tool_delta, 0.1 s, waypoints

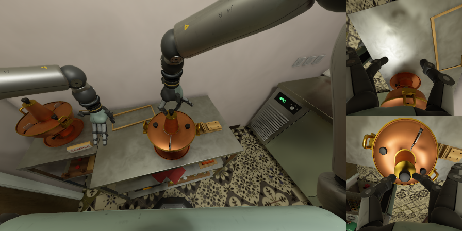R -9 401 383, -3 100 1, 87 2 49, 36, tips 0 -28 144, 23 100 131, 0 26 147, -23 103 129. L -347 520 365, 1 100 -1, 5 1 100, 71, tips 0 45 145, 23 -101 131, 0 -44 147, -23 -101 131. Base. Head -1 49. Camera 726, 0 75 66, 100 0 0

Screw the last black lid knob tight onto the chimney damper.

R500502502500500502490t500506500i500502498m500493500r500500500 L500500500500500500502t500501500i500498498m500499500r500498498 B500501500 E501500
